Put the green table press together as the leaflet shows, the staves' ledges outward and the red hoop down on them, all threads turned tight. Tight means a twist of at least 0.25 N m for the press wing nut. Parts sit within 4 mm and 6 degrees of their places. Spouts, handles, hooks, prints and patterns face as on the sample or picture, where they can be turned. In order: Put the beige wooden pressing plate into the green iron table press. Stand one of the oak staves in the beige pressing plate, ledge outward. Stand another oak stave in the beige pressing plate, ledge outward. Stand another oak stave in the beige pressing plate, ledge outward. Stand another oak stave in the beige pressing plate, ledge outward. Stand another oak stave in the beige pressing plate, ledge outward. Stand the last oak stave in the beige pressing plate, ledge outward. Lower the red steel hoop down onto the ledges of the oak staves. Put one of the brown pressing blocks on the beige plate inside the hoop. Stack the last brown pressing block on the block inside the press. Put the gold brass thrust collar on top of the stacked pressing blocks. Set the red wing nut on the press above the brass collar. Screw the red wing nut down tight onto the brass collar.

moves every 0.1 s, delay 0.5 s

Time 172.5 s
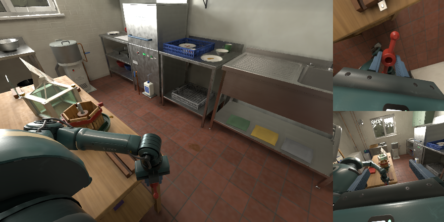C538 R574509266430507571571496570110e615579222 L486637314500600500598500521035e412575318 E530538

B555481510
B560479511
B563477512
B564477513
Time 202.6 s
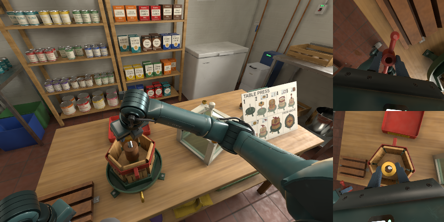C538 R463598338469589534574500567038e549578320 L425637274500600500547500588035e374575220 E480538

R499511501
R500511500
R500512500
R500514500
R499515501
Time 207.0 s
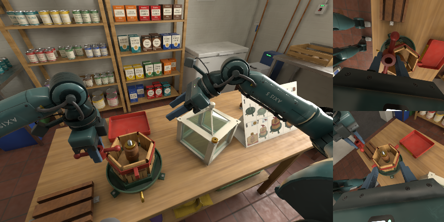C538 R503570341426567508514504599060e604564304 L450590316500600500475500597035e392549271 E480538

L503507506501497500500
L500503502
L500501500500499500500
L500500500
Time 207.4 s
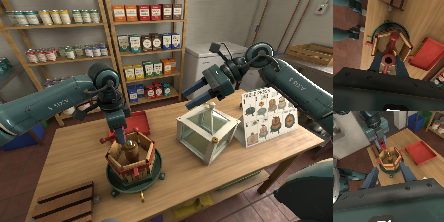C538 R514561342419558495494501600060e609561299 L461593333500600500455500589035e407548282 E480538

hold
hold
hold
L500503501
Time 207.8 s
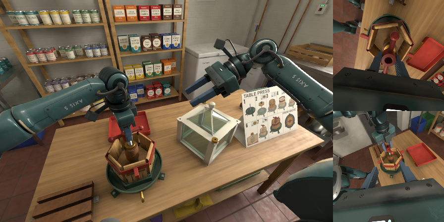C538 R515559342419558492491500600060e609561300 L464596337500600500450500587035e412550284 E480538

L501508502499500501500
L501510502
L501509502500499501500
R500500499 L500506501
L500505501
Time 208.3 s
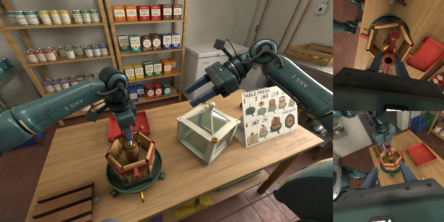C538 R515559342419558492491500600060e609561300 L464597337500600500449500586035e412550284 E480538

L500504501
L500504500
L500502500500502500500
L500502500500506500500
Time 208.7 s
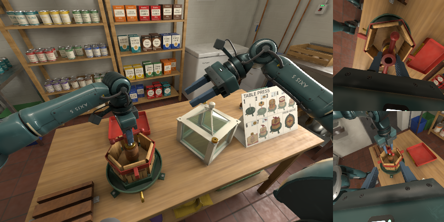C538 R515559342419558492491500600060e609561300 L464601338499600500449500586035e413551284 E480538

L500502500500519500500
L500502500500534500500
L500502500500547501500
L500502500500554501500
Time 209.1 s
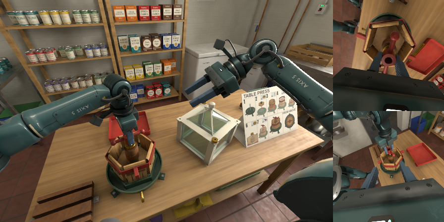C538 R515559342419558493491500600060e609561300 L464602338499600499449500586035e413552284 E480538

L500502500500557501500
L500502500500558501500
L500502501500558501500
L500502501501558500500
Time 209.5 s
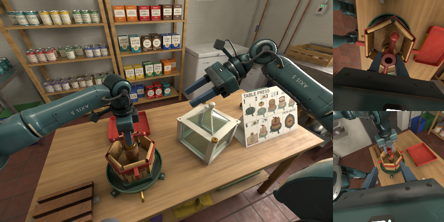C538 R515559342419558493491500600060e609561300 L464602338499600500481500598035e413552284 E480538

L500502501501559500500
L500502501501559500500
L500502502501558500500
L500502502501554500500
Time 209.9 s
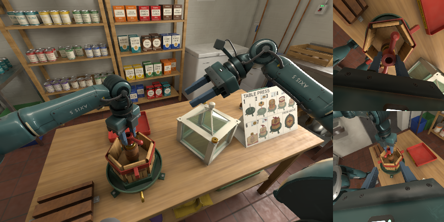C538 R515559342419558493491500600060e609561300 L464602338499600500558500582035e412550284 E480538

L501502502501535500500
hold
L501502502501503500500
hold
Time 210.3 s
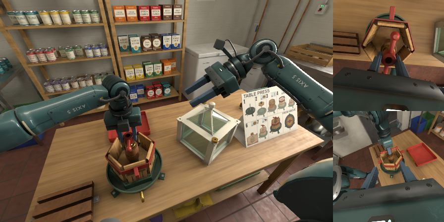C538 R515559342419558493491500600060e609561300 L464603338500600501599500512035e411549284 E480538

hold
L501501501500500500512
L500499500
L500497500
